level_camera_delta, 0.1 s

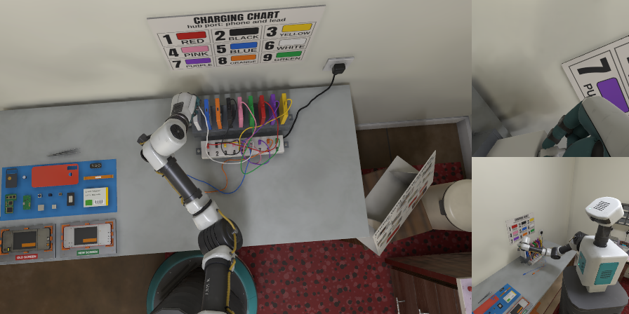R -145 1090 336, 36 92 15, -18 -9 98, 0, tips 11 41 123, 16 61 126, 7 45 63, -10 43 56, -22 42 51. Base. Camera 2091, -1 99 17, 100 1 0

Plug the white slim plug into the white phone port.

R501506499498491500501t506521492i504472488m500500500r500500500l500500500 B500500500
